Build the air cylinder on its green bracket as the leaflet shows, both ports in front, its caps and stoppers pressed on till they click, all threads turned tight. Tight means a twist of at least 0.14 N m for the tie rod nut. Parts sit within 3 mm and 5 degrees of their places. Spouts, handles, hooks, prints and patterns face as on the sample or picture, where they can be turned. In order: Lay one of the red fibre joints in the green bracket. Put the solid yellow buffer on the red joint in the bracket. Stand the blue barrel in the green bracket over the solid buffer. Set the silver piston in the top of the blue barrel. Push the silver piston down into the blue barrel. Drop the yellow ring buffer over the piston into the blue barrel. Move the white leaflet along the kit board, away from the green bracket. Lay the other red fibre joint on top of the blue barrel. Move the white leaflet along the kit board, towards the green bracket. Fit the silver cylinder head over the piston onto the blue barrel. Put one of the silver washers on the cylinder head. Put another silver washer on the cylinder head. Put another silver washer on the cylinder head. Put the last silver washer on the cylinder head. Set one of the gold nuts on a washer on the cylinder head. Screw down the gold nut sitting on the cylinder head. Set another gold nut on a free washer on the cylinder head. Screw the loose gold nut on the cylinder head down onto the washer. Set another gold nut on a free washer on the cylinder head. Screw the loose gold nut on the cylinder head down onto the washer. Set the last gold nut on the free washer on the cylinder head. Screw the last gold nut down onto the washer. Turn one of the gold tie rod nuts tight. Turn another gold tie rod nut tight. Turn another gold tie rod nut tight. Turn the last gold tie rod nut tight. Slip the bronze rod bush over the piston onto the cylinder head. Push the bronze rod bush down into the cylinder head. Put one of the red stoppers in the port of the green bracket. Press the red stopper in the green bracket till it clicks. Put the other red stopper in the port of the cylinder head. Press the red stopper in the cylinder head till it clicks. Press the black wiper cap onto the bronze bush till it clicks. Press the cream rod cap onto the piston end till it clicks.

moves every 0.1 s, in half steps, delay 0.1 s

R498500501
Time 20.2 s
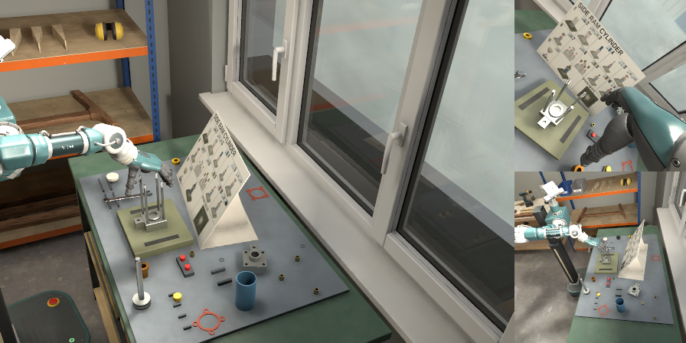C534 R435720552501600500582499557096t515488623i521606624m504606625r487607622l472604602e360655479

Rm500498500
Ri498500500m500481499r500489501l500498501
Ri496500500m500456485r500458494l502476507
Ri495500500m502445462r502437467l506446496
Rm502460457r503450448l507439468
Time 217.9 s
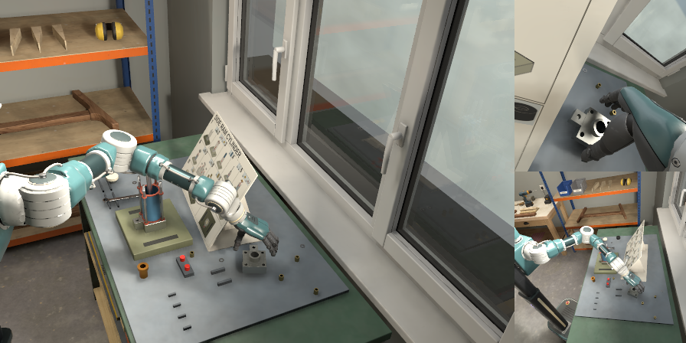C534 R514765541500600500600500506094t515493624i521601626m504601625r488602622l472601604e412696557

R500496500
hold
hold
hold
R499512490499502498500
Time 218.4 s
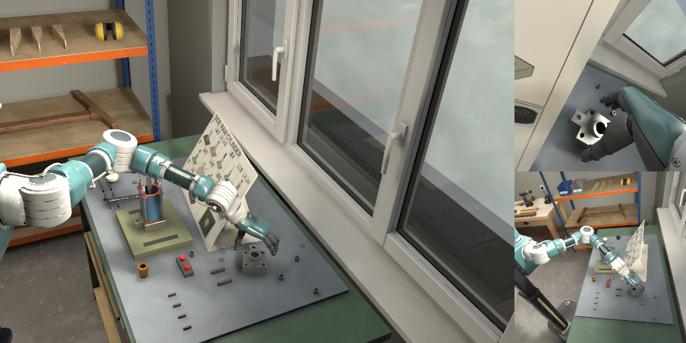C534 R514765541500600500600500506094t515493624i521601626m504601625r488602622l472601604e412696557

R500526483499504498500
R499534485
R499532490
R498530494
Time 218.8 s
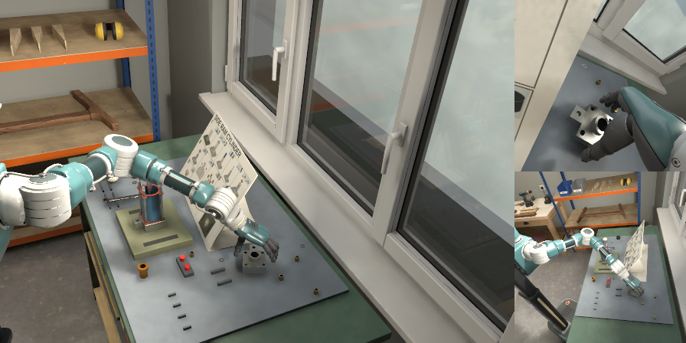C534 R514772539500600500600500504094t515493624i521601626m504601625r488602622l472601604e413701556

R499526496
R499516496
hold
R497498499
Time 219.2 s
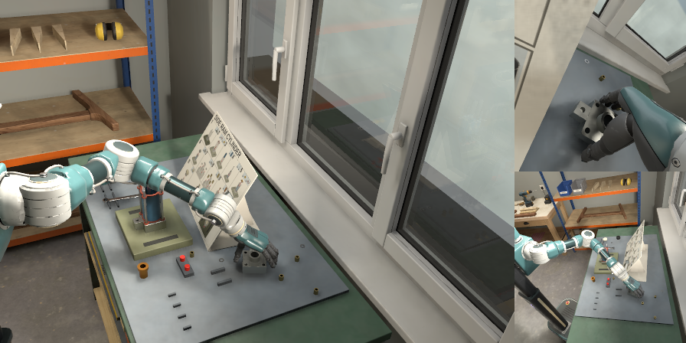C534 R514775539500600500600500504094t515493624i521601626m504601625r488602622l472601604e413703555

hold
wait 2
Rt500505500i500498500m500495500r500495500l500498501
hold
Rt500504500i500497500m500495500r500495500
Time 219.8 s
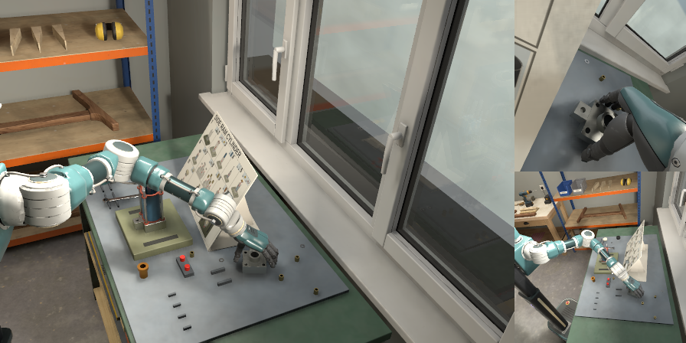C534 R514775539500600500600500504088t515496625i521599626m504598625r488599622l472600605e413703555

Rt500504500i500497499m500495500r500495500
Rt500504500m500495500r500495500
Rt500504500i500497500m500495500r500495500l500499500
Rt500504500i500495500m500495500r500495500
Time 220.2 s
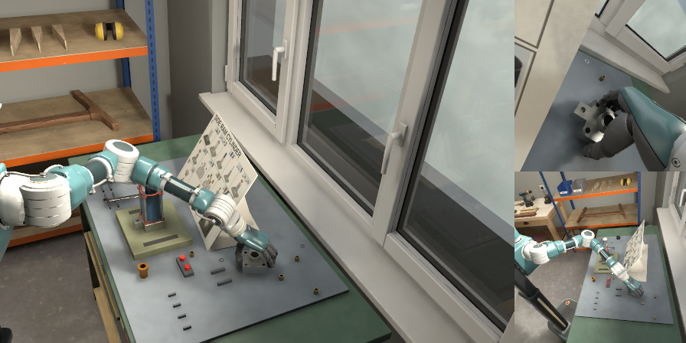C534 R514775539500600500600500504078t515501625i521596625m504592625r488593622l472599605e413703555

Rt500504500i500494500m500495500r499495500l500501500
Rt500504500m500495500r499495500l500497502
Rt500504500i500495500m499500500r500495500l501492504
Rt499500500i500494500r501500500l501498501
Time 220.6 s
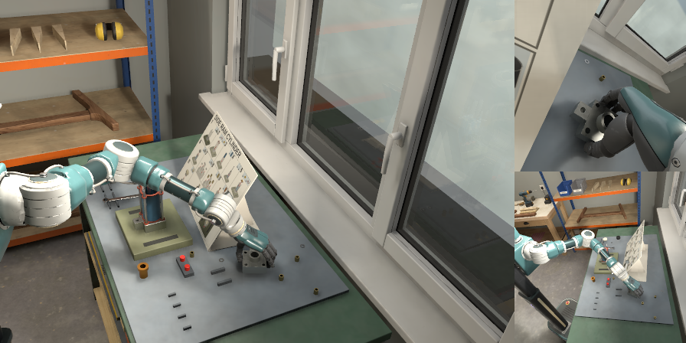C534 R514775539500600500600500504069t515505625i521590625m504588625r487588622l472597606e413703555

Rm500501500r500501500l501497501
Rt500508500m500498500r500499500l500494501
Rt501526498i500489500m500493499r500497500l500490502
Rt503541493i500480499m500489499r500495500
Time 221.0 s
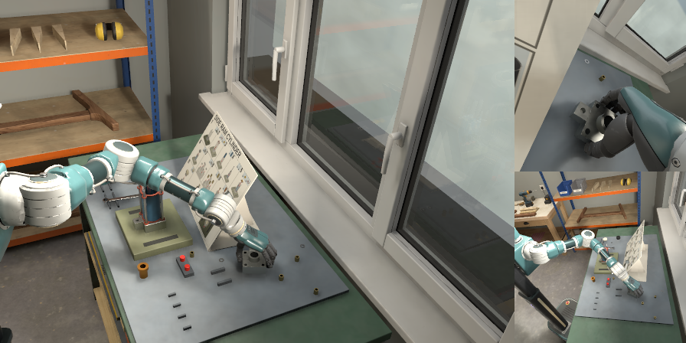C534 R514775539500600500600500504067t515505624i521587625m504588625r488587622l473589609e413703555

Rt503544490i499477497m500488498r500494500
Rt503544490i499475497m501486498l500497501
Rr500494500
Rt502543489
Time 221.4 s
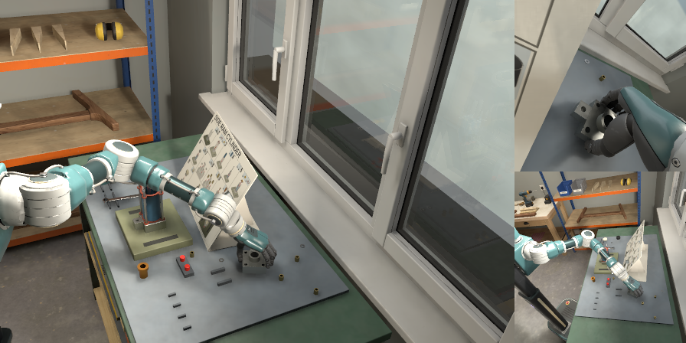C534 R514775539500600500600500504064t516508625i520587625m504587625r487587622l472586609e413703555

Rr501494500l501499500
hold
hold
hold
R499492496e506492498
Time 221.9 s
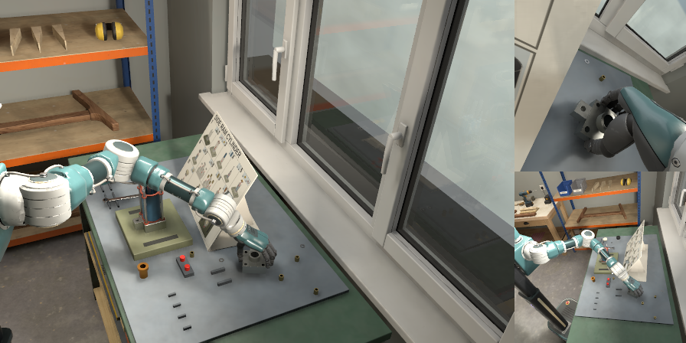C534 R514775539500600500600500504064t517508625i520587625m504587625r488586622l473586609e413703555

R499480496t500543489l500498500e506480498
R499466498e506468498
R497454497e504458501
R497440497e504450501
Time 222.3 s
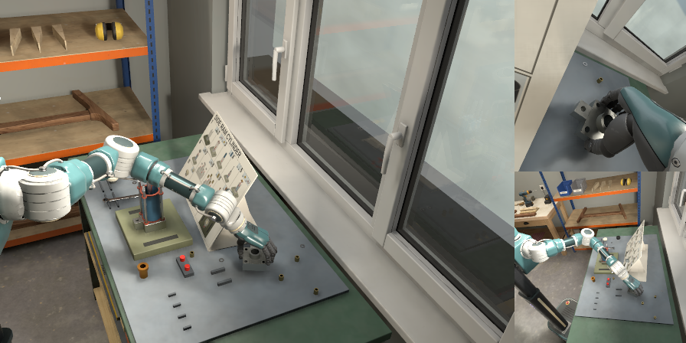C534 R514770539500600500600500504064t517508625i520587625m504587625r488586622l473585609e413697555

R499434498e504448501
R499438498e504448501
R497452497e506454500
R497460497t499543489i500475497l500498500e506460498
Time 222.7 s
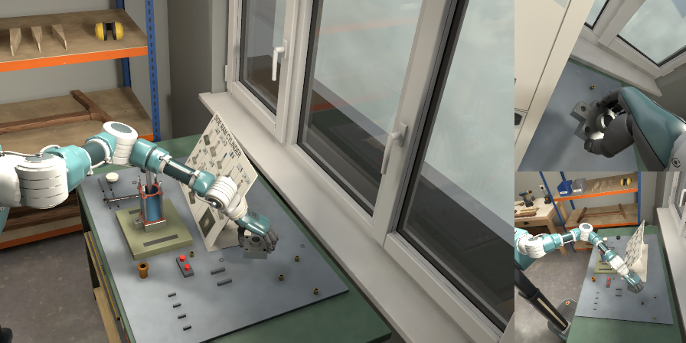C534 R514758539500600500600500504064t517508625i520587625m504587625r488586622l473585609e413686556

R499454498e506458498
R499450498e506456498
R499450496t499543489l500497501e506456498
R497452497e506456498
